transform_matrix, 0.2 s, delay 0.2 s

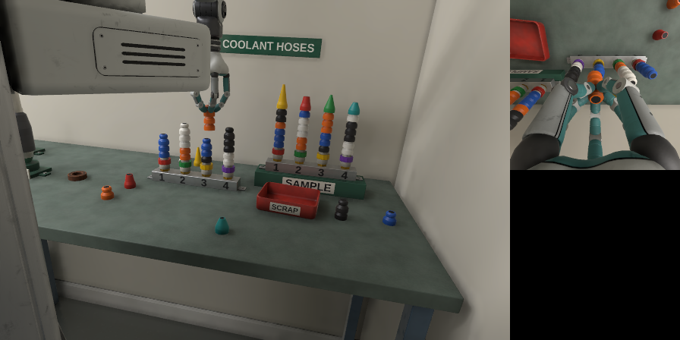R 452 278 1106, 0 -1 -100, 35 94 -1, 18, tips 0 -14 146, 16 -4 146, 11 14 146, -10 15 146, -16 -5 146. Base. Camera -85 -428 1231, 68 65 -33, 70 -71 6
matrix: -0.936 0.351 -0.001 0.452 0.351 0.936 -0.006 0.278 -0.001 -0.006 -1.000 1.106; gripper: 0.018; thumb: 0.000 -0.014 0.146; index: 0.016 -0.004 0.146; middle: 0.011 0.014 0.146; ring: -0.010 0.015 0.146; little: -0.016 -0.005 0.146
base: 0.000 0.000 0.000

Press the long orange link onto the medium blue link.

matrix: -0.937 0.350 0.003 0.453 0.350 0.937 0.000 0.294 -0.003 0.001 -1.000 1.084; gripper: 0.036; thumb: 0.000 0.020 0.118; index: -0.029 0.010 0.097; middle: -0.019 -0.023 0.098; ring: 0.017 -0.023 0.099; little: 0.028 0.009 0.099
